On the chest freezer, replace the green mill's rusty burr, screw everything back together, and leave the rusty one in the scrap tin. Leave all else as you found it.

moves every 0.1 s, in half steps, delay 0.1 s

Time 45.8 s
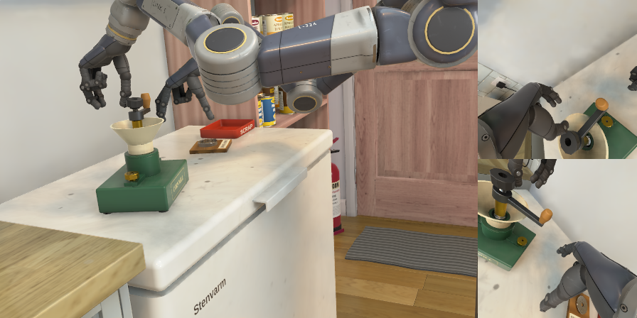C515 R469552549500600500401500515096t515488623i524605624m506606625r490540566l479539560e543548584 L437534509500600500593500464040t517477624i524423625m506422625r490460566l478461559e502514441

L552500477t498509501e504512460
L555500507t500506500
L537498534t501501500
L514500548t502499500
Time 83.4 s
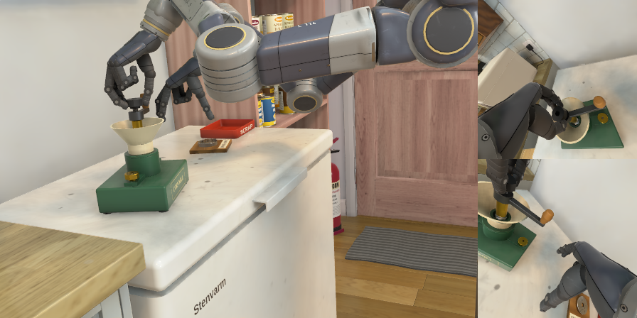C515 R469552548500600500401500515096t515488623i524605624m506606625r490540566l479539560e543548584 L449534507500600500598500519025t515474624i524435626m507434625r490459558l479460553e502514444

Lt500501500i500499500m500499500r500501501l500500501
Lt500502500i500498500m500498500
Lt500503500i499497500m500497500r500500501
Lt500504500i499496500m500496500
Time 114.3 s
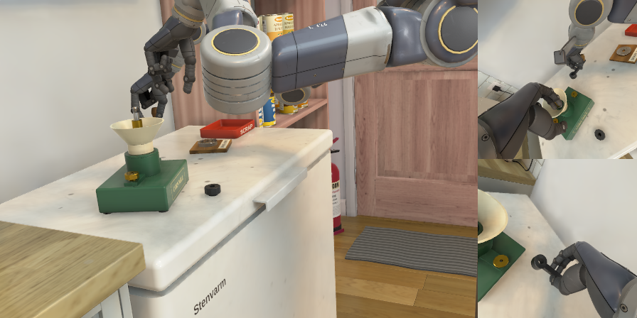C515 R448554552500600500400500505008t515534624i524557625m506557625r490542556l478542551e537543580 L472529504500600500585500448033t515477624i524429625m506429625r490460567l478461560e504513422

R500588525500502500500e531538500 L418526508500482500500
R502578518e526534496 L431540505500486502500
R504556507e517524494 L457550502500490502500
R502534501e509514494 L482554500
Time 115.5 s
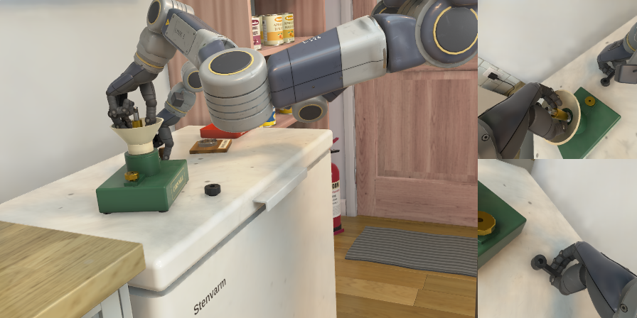C515 R447582560500600500400500508008t515534624i524557625m506557625r490542556l478542551e545554580 L449548507500600500593500463033t515477624i524429625m506430625r490460567l478461560e504521428

Lm500499500
hold
R501496498
hold
hold
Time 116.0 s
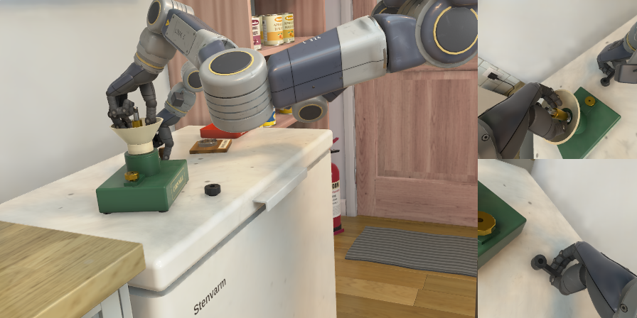C515 R447582560500600500400500508008t515534624i524557625m506557625r490542556l478542551e545554580 L449548507500600500593500463033t515477624i524429625m506429625r490460567l478461560e504522428

hold
R501498498t501512496i498494498m500494498 Lt500494500i500504500m500505500
Rt501500500i500499500m500499500 L503498497
Rt500499500i500501500m500501500 Li500504500m500505500
Rt500498500i501503500m500503500 L504500499t500495500i500504500m500505500
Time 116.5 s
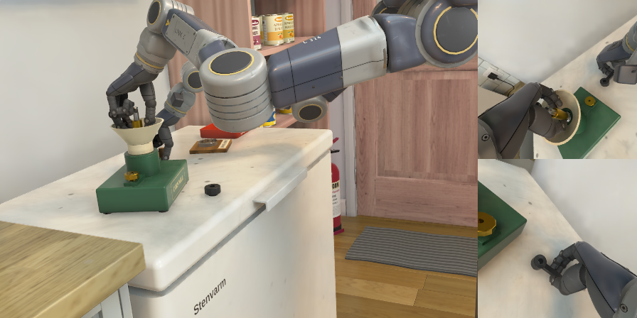C515 R447582560500600500400500508009t515534624i524558625m506557625r490542556l478542551e545553580 L449548507500600500593500463028t515474625i524431625m506432625r490460567l478461560e504522428

R504498499t500497500i500504500m500504500 Lt500496500i500504500m500505500
Rt500493500i500508500m500509500r500499502l500499501 Lt500496500i500504500m500505500
Rt500494500m500508500r500497503l500500503 Lt500495500i500504500m500506500
Rt500497500i500505500r500499506l500499503 Lt500500499i500504500m500500499
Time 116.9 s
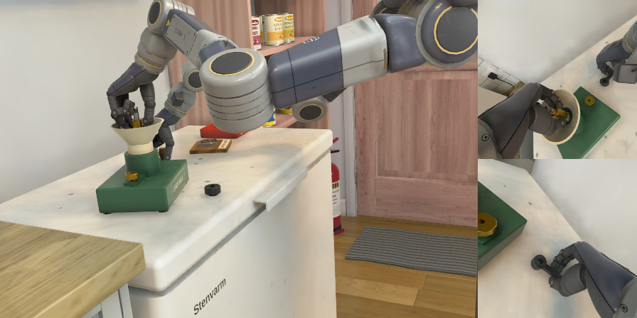C515 R447582559500600500400500507016t515530624i524561625m506560625r490542556l478542551e545554580 L450548507500600500593500463017t515469625i524436625m506438626r490460567l478461560e504522428

R502494500r500499504l501498506 Lt500501499i500504500
R502472500r500500503 Li500505500
R503450497i499501500r500500502l500500503 Lt500497500i499500500m500502500
R508446490499498504500r500500502l500500502 Lt501491498i499501499m500504499r500500498l501500498
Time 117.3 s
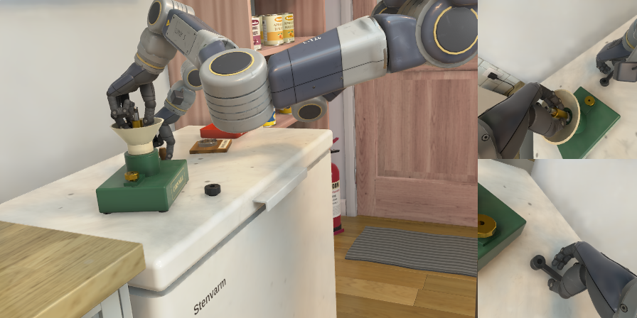C515 R447580560500600500400500508027t515526624i524567625m506567625r490540562l478539557e544553581 L449548507500600500593500463016t515470624i524441626m506438625r490460567l478461560e504522428

R514450480499496511500r500500502 L501496498r500500497l501500497
R521454468497492521500r500500502 L501488498t500493498r500500497
R528456456495486530500r500500502 L502474500i500503499m500504499r500500497l501500497
R534456448494484533500 L504452499t499492498i500504499r500500497
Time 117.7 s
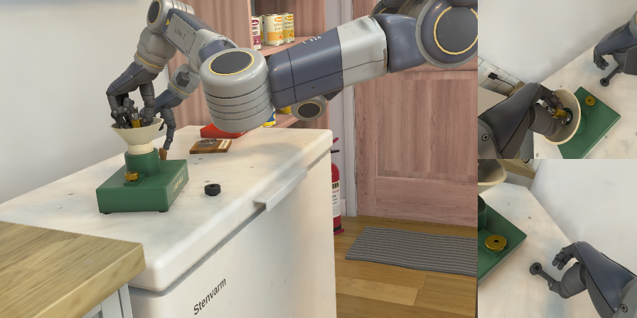C515 R449569555491600499400491504027t515526624i523568625m506567625r490540565l478539559e546553582 L449547507500600500593500463014t516468624i523440625m506439625r490460564l479461557e504521428

R536456446494484533500e541534498 L504430499r500500497l500500498e492456510
R533456444494484534500 L502418500t500491498m499505498r500500497l500500498e493448512
R533456444494484534500 L500418498t501490497m499506497r500500497l500500498e495452514
R534456446494484533500 L497440488i499505498l500499498
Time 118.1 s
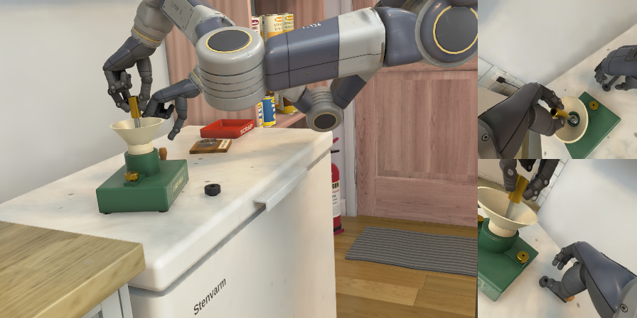C515 R455559543466594492406466493027t515526624i523568625m506567625r490540566l478539559e555562581 L450534507500600500593500463013t515467624i524440625m506439626r490460560l479461555e503513430

R534456446494484533500 L490464476498498500500t501490497r500499498l500499498
R533458444494484534500 L474494453t500490497
R532458447494486534500 L462518431i499504499r500499498l500499499
R532458445494484533500 L461548425
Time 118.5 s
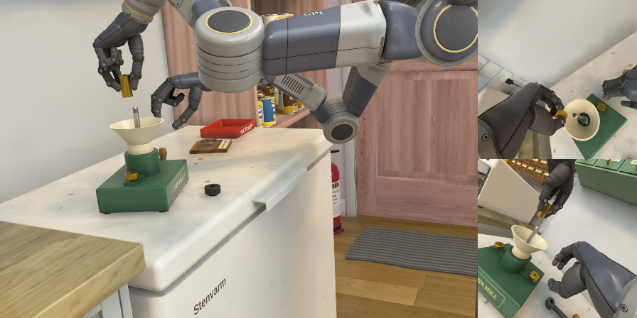C515 R461550533448584484417445486027t515526624i523568625m506567625r490540566l478539559e564569576 L448525503500600500593500464012t516467624i524441625m506439625r490460558l479460552e503508429

R530458447494484533500 L462572431502498501500t500493498i499502499m500504498r499499499l500499499e515548453
R528466454494484533500 L466584438r499498499l500499499e516546457
R521474462495486530500 L469586442500498500500
R509490469497492519500 L469586442
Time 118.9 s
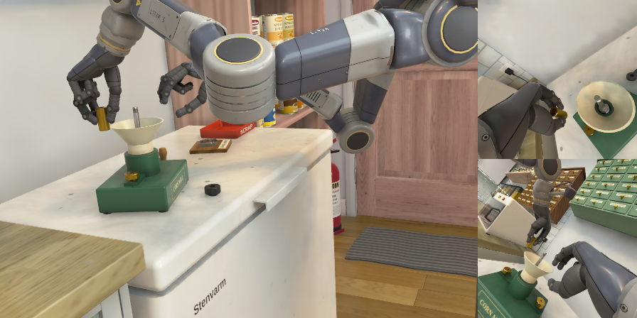C515 R467540520429565472439424479027t515526624i523568625m506567625r490540566l478539559e572575571 L437540486500600500594500465013t516467624i523440625m506439625r490458556l478459551e506518418

R498504476498496509500 L469588442498498500500
R496508484 L467588440
L469586444500498502500
L476582452e516534490
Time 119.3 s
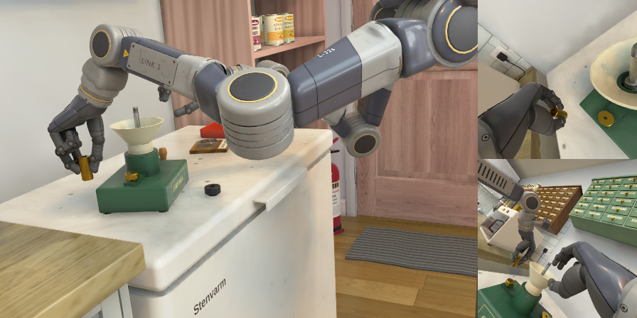C515 R467539514425557468447418478027t515526624i523568625m506567625r490540566l478539559e574576569 L430560473500600500594500466013t516467624i523440625m506439625r490457556l478458551e511529413

L483574463500498500500t499492498i500504499m500505498e512526497
L491556482t499493498e507522504
L499540494t499494498i500503499e505516505
L502520500
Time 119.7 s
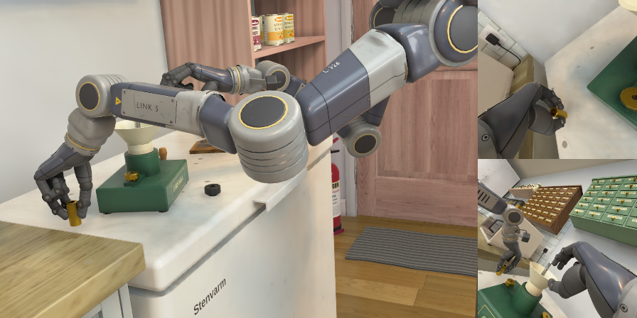C515 R467539514425557468447418478027t515526624i523568625m506567625r490540566l478539559e574576569 L425576465500600500594500467013t515467624i524441625m506439625r490457556l478458551e514535412

Lt500493498
L502496501i499502500
hold
hold
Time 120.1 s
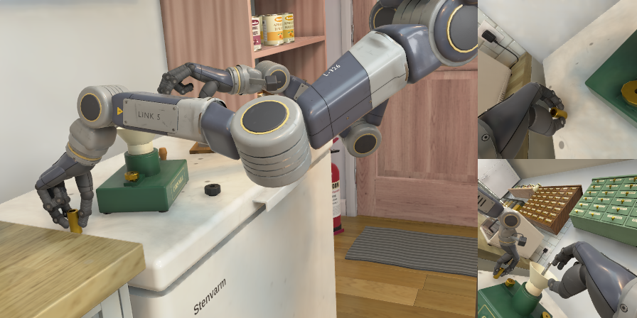C515 R467539514425557468447418478027t515526624i523568625m506567625r490540566l478539559e574576569 L425579465500600500594500467013t515468624i524441625m506439625r490457556l478458551e514537412

hold
hold
L502496501
R502498501
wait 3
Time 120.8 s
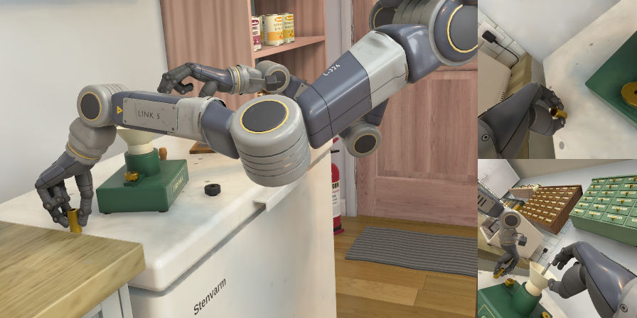C515 R467539514425558468447418478027t515526624i523568625m506567625r490540566l478539559e574576569 L425579465500600500594500467013t515468624i523441625m506439625r490457556l478458551e514536412

R493512498t500501500m500499500 L502500501t500497499i500501499m500502499
R484526492t500506499i500498500m500497499r500500499l501500499 Lt500501500i500501500m500501500
R481532490t500501500i501500500m500499500r499500500l501500500 Lt500502500i500498500m500498500
R482528492t500504499i500498499m500498499r500500499 Lt500502500i500497500m500497500
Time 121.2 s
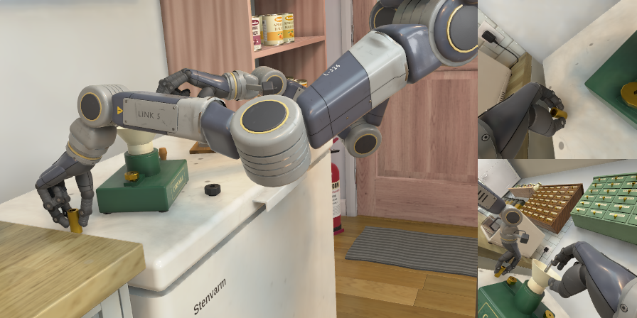C515 R465543513425558468447418478023t515529624i523567625m506566625r490540565l479539559e574576568 L425579465500600500594500467015t515469624i524440625m506439625r490457556l478458551e514536412

R484526492t500499500i500499500m501500500r500500501l500500501 Lt500503500i500495500m500496500
R486524493t500504500i499498500m500498500r500500499l500500499 L504494499t500507500i500491500m500493500r500501502l500501501
R493514496t500507499i499496500m500496499r500500497l500500497 L504472499m500494500r500503503l501503503
Rt501509498i500495499m500495499 L502448500r500502506l501502505
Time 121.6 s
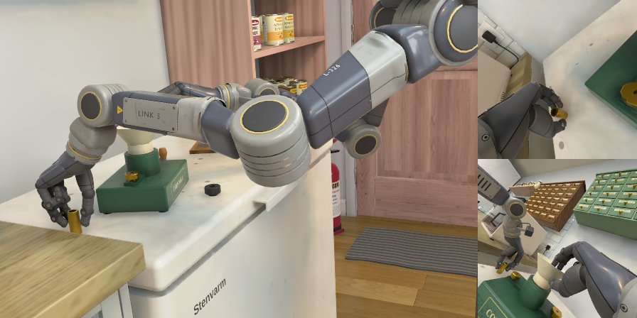C515 R461548511425558468447418478021t515530623i523566625m506565625r490540566l479539559e573576567 L425579465500600500594500467023t515473624i524435625m506434625r490458556l478459551e514536412

Rt500496501i501501501m500502501r500500502l500500502 L502438501i500498500m500498500r500501504
Ri501503501r500500502l500500502 L502444501r500500503l500500502
Rt499492502m500504501r500500502 L502466501r500500502l500500502
Rr500500501l500500501 Lr500500502
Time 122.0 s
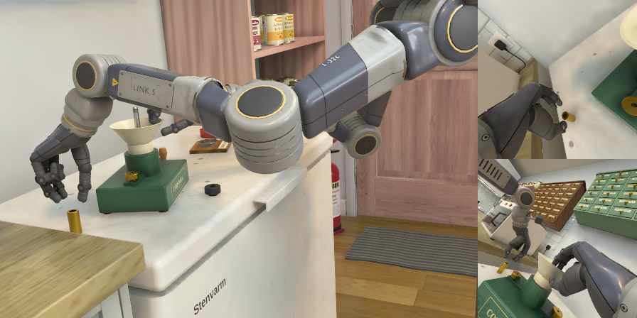C515 R461548511425557468447418478020t515530624i524565626m506565625r490540565l479539559e573576567 L425566465500600500594500467032t515477624i524430625m506430625r490460562l478461556e512532411

Lr500500502
L502498500r500500502l501500502
Lr500500502
Lr500500502
Rt500506500i500494500m500495500 Ll500500501
R502500501
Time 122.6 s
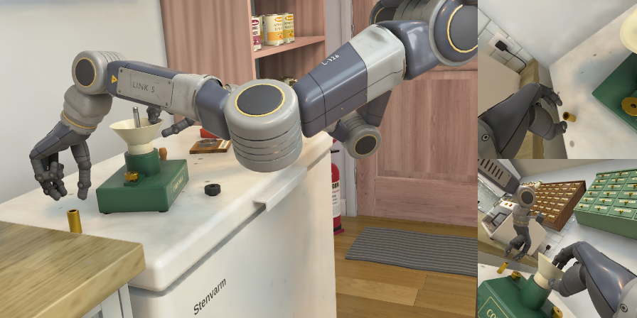C515 R461548511425558468447418478023t515528625i524566626m506566625r490540566l478539560e573576567 L425566465500600500594500467032t515477624i524430625m506430625r490460566l479461559e512531411

R502500501500500502500t500506500i500494500m500495500
Rt500505500i500494500m500495500
Rt500505500i500494500m500495500
Rt500505500i500493500m500495500
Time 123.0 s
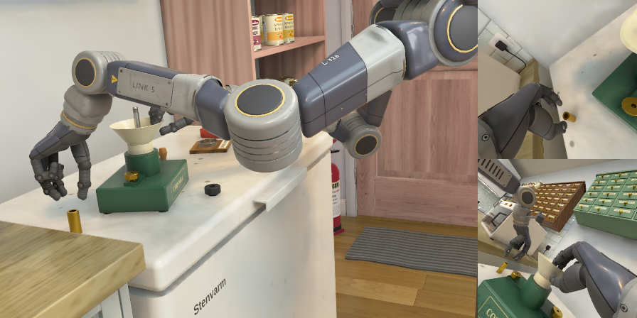C515 R461549511424557468447418478008t515535625i524558626m506559625r490540566l478539560e574577567 L425566465500600500594500467032t515477624i524430625m506430625r490460566l478461559e512531411

Rt500505500i499498499m500495500
Rt500502500m500495500
Rt500504498i499495498m500498499
Rt501511496i499491498m500496497r500501498l501500498
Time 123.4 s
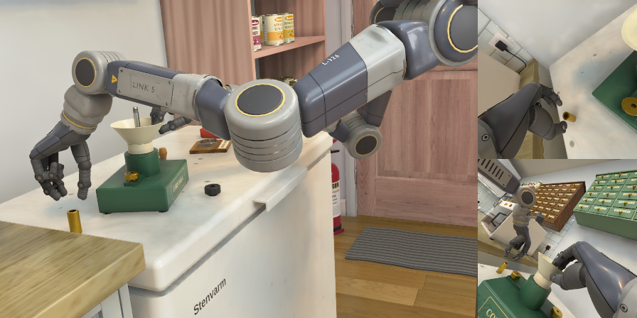C515 R461548511424557468448418478003t515538625i524556626m506555626r490540566l478539560e574577567 L425566465500600500594500467032t515477624i524430625m506430625r490460566l478461559e512531411

Rt501513495i498490497m499495496r500500497
R502492500r500500497l501500497 Lt500503500i500497500m500497500
R502478500i498493498r500500497
R502464501r500500497l501500497
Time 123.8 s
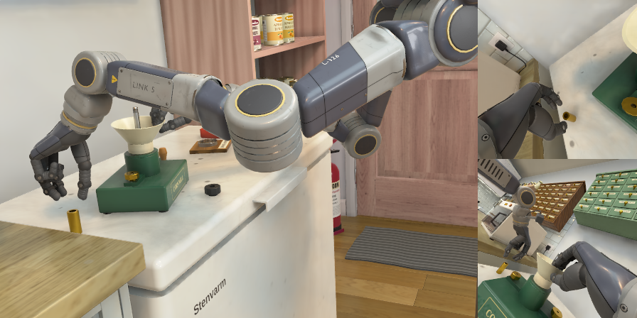C515 R460548511424557468447418478000t514538624i523553626m506555625r490540563l479539557e573576567 L425566465500600500594500467035t515478624i524428625m506428625r490460566l478461559e512531411

R504454501t502514495m500494497r500500497
R504440501i499493497m500493497r500500497l500500498
R502424501t503516494i498492497m500492496r500500497l500500498e448472521
R502416501t503518494i498492497l500500498
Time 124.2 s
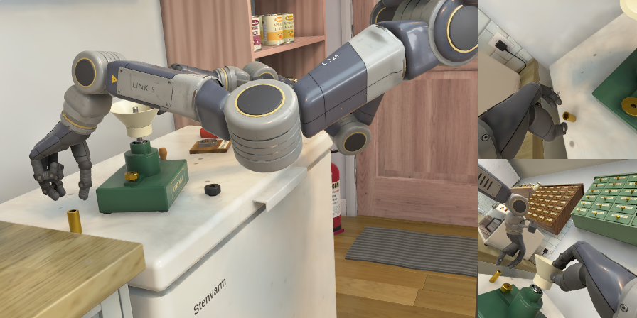C515 R461536511424557468447418478000t514539624i524553626m506555625r491540560l479539554e568574568 L425566465500600500594500467038t514480624i524427625m506427625r490460566l478461559e512531411

R502416501m499491496r500501498l500501498
R505430505 L511494510
R512450514t503517493m499491495 L525486525500498500500
R518474532500496500500r499501499l500501499 L542480543500496500500e498494500
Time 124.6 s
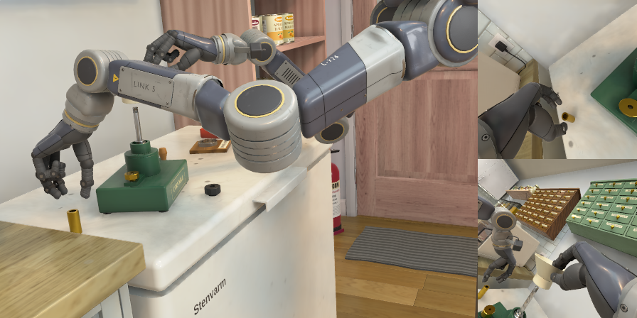C515 R461520512424557468447418478000t514539624i524553626m506555626r491541557l479540552e556567573 L426565466500600500594500467038t514480624i524427625m506427625r490460566l478461559e512531411

R529498557500494500500 L556472558500494500500e495490503
R534522572500490502500 L564468564498492500500
R535546574500486500500r500502499l500501499 L565468568498494500500
R534564572500486500500 L557476562500494500500
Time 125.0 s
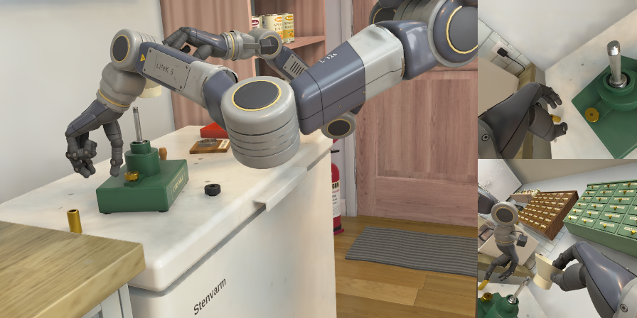C515 R467522524426557464449418474000t514539624i524553626m507555625r490541557l478541551e563566581 L438559479499600500596501472038t514480624i524427625m506427625r490460566l478461559e511530412

R531574566500486500500 L547486548
R528578561498486499500 L535506532500496498500
R527580559500488498500 L519528518
R529580559500488500500 L508540506e506516500
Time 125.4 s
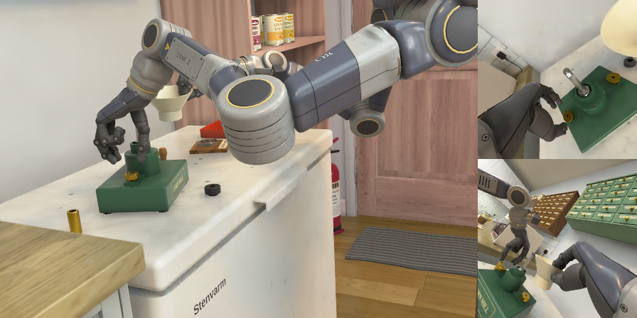C515 R473536537430557457451418470000t514539624i524553626m507555625r490543556l478542550e583568588 L447558488500600499597500475038t514480624i524427625m506427625r490460566l478461559e510530416

R529578559500486500500 L504540499e507516496
R529578557500486500500 L501528498e507514496
R529578559500486500500 L502512500
R527574551502488500500e512506489
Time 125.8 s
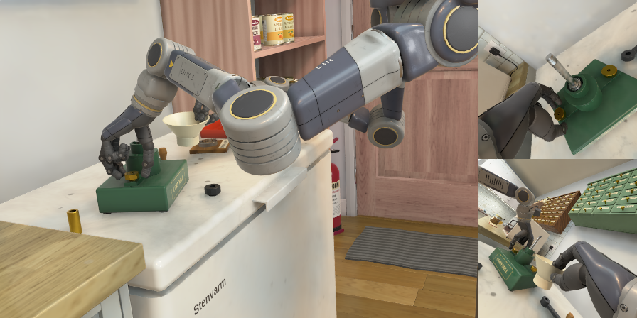C515 R480557552435557450454418466000t514539624i524553626m507555625r490543556l478542550e594574579 L448566489500600499597500475038t514480624i524427625m506427625r490460566l478461559e511534416

R520570538502492500500e507502496
R512560524500494500500
R506544509
R504526499
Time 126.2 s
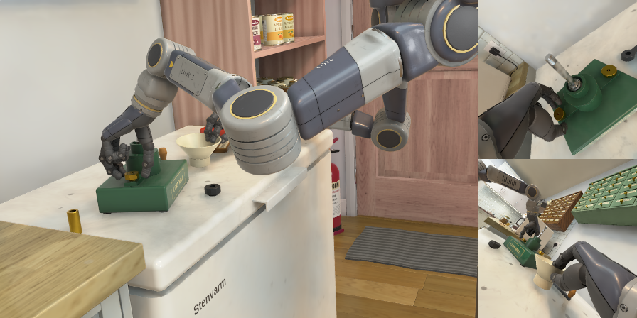C515 R483571559437557447457418464000t514539624i524553626m507555625r490543556l478542550e596576576 L448566489500600499597500475038t514480624i524427625m506427625r490460566l478461559e511534416

hold
R502500500502500500500
hold
hold
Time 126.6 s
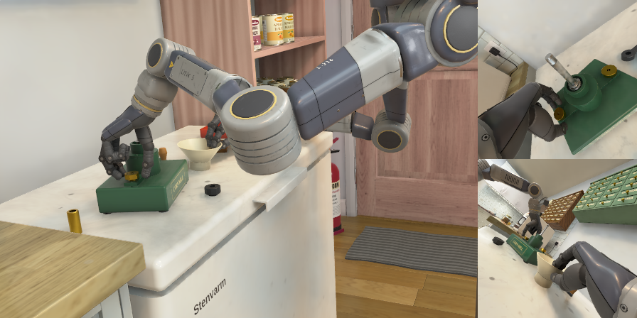C515 R483573559437557447457418463000t515539624i524553626m507555625r490543556l478542550e596576575 L448566489500600499597500475038t514480624i524427625m506427625r490460566l478461559e511534416

hold
hold
R501500498 L501500498
Rt504517494
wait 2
R501500498t501509497i499496498m499496498 L501500498502530500500t501495500i500504500m500504500
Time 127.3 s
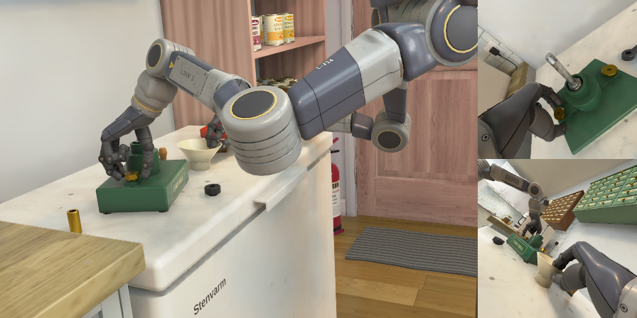C515 R483573559437557447457418463000t515539624i524553626m507554625r490543556l478542550e596576575 L448566489500600499597500475038t514480624i524427625m506427625r490460566l478461559e511534416

R501502498t499500500i500499500m500500501 L501500498502558500500
Rt500498500i500501500m500502500 L501500498500568502500t500495500i500504500m500504500
Rt500497500i500502500m500503500 L502500500500564502500t500496500i500504500m500504500e503494487
Rt500496499i500503499m500504499 L500498498500540500500t500497500i500504500m500504500
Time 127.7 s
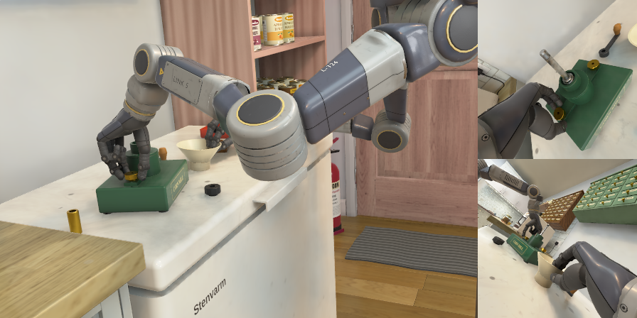C515 R483574559437557447457418463003t515538625i524555627m507556626r490543556l478542550e596576575 L448566489500600500583500444030t515475624i524431625m506431625r490460566l478461559e513535412

R504496501t500492500i500512500m500507500r500499502l500499501 Lt500497500i500504500m500504500
R515476509t500492500i500514499m500508500r500497503l501498505 Lt500501500i500504500m501504500
R525456518i499509499r500498506l500499504 L504498499500494502500i500504500m501504500
R528452522i500502499r500499504l501498504 L504498499500460500500i500504500m501500500e502514510
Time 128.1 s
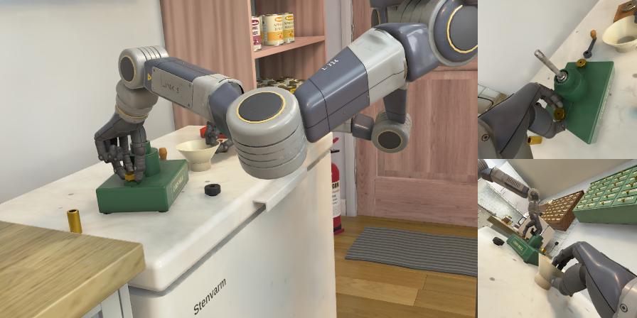C515 R484572560438557447456418463018t515531624i524565626m507563625r490542558l478541552e597576575 L447566489500600500571500430023t515473624i524435625m506435625r490460566l478461559e513534411

R526456520i500498500l500499504 L504500499500424500500t500497500i500501500m500502500
R518470514r500500502l501499504 L504500499500404500500t501489498i499504499m499506498r500500498l501500498
Rr500500502 L501500498500396500500t501482495i498507497m499510496r500500497l501500497
R502496500i500499500r500500502 L501500498500394500500t501482494i498509496m499511495e471486573
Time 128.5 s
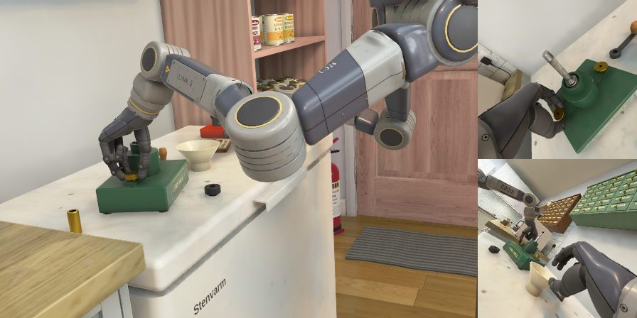C515 R489563564438557447456418463023t515528624i524567625m507566625r490540562l478539558e599575576 L448566489500600500596500471021t515471624i524437626m507434626r490460566l479461559e512536416

R501498498r500500502l500500501 L501500498498394500500t501482495i499510497m499512496r500500497l501500497
R501498498500500500500r500500502 L503498497498424500500t500484495r500500497
Rr500500502 L503498497498466500500t499488497i499507499m500508498l500500498
Lt500487496i498508498m500510496r500500497l500500498
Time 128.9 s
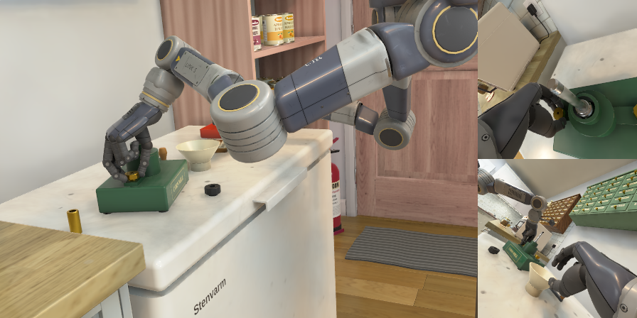C515 R489563564438557447457418463023t515528624i524566625m507566625r490540564l479539559e599575577 L447566489500600500593500537019t516470624i524437625m506435626r490460562l479461556e507533432

Lt500485495l500499498
R503498497 Lt500482494i498510496m499512495r500499497l500499498
Ll500499498
Li499510497r500499498
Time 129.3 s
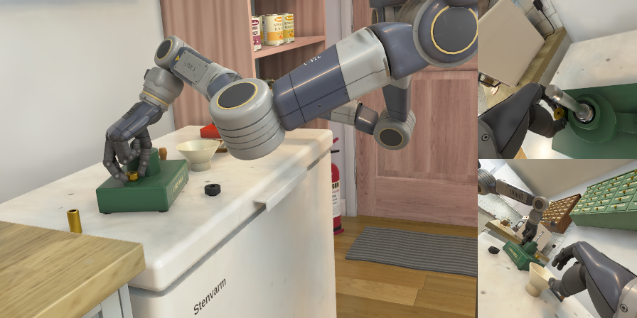C515 R489563564438557447456418463023t515528624i524566625m507566625r490540566l479539559e599575577 L447566489500600499590501545019t516470624i523437625m506436626r490460559l479460553e507533433

R503498497 Lt499482494r500499499l500499499
Re502496508
hold
Lr499499499l500499499
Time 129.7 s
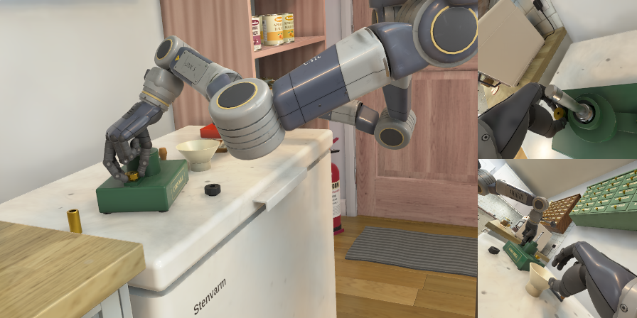C515 R489563564438557447456418463023t515528624i524566625m507566625r490540566l479539559e600575577 L447566489500600499590501545019t516470624i524438625m506436626r490459557l478459551e507533433

L503498497502502500500
L501498498500500500500
hold
hold
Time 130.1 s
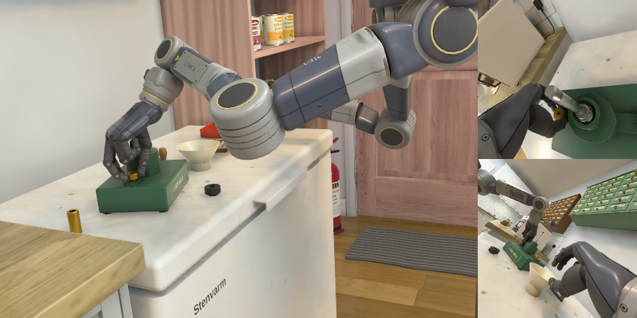C515 R489563564438557447456418463023t515528624i524566625m507566625r490540566l479539559e600575577 L447566489500600499589501545018t516470624i524438625m506436626r490458556l478458551e507533433

hold
L501498498500500500500
hold
Lt498482494i498509497m500511496r500499500
hold
Lt498485495i499507497m500509496
Lt500494498i500503499m500504498
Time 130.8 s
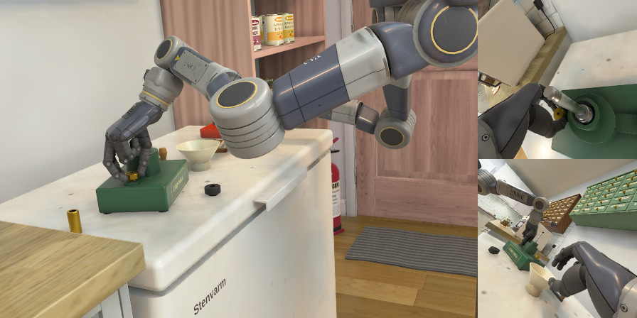C515 R489563564438557447456418463023t515528624i524566625m507566625r490540566l479539559e600575577 L447566489500600499589501545019t515470624i524438625m506436626r490457556l478458551e507533434

Lt501500500i500499500m499500500r500501500
Lt501501500i500498500m500498500
Lt500502500i500497500m500497500
Lt500503500i500496500m500496500
Lt499508500i500491500m500493500r500500503l500501503
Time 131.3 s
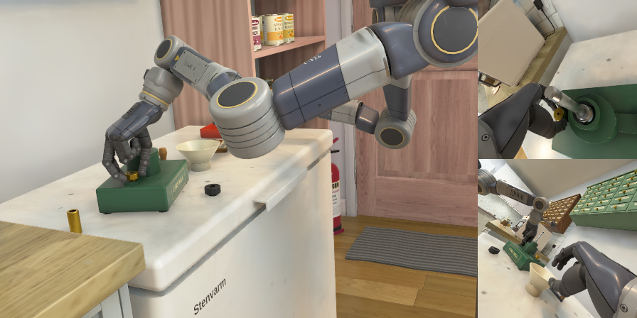C515 R489563564438557447456418463023t515528624i524566625m507566625r490540566l479539559e600575577 L447566489500600499589501545023t516473624i524436625m506434626r490458556l478458550e507533433

Lt499506500r500501504
Lr500503505l501502506
Lr500501506l501501503
Ll501502503
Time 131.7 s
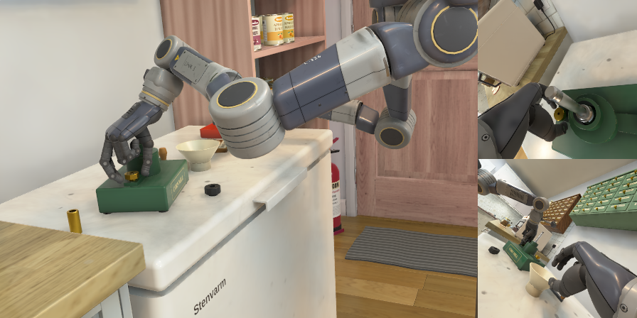C515 R489563564438557447456418463023t515528624i524566625m507566625r490540566l479539559e600575577 L447566489500600499589501545037t515479624i524427625m506427626r490460560l478459554e507533433

L504500499r500499503l501501503
L503500497502502500500r500500502
L503500497502504500500l500500502
Lr500500501
